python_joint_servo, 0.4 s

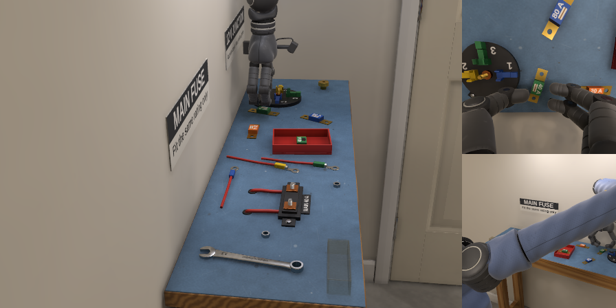R joints 123 46 -128 91 -77 21 42, 816 -444 36, 0 -1 -100, 4 100 -1, 32, tips 0 -28 159, 15 27 160, -15 26 161. Torso joints 516. Camera 617 902 550, 19 -88 -44, -98 -19 -3
arm.servo_j([2.152, 0.808, -2.233, 1.588, -1.347, 0.373, 0.729])
arm.gripper.move(0.032)
arm.move_thumb(0.000, -0.028, 0.159)
arm.move_index(0.015, 0.027, 0.160)
arm.move_middle(-0.015, 0.026, 0.161)
torso.move(0.516)

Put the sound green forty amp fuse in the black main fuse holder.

arm.servo_j([2.115, 0.810, -2.233, 1.600, -1.326, 0.335, 0.738])
arm.gripper.move(0.034)
arm.move_thumb(0.000, -0.029, 0.159)
arm.move_index(0.015, 0.028, 0.160)
arm.move_middle(-0.015, 0.028, 0.160)
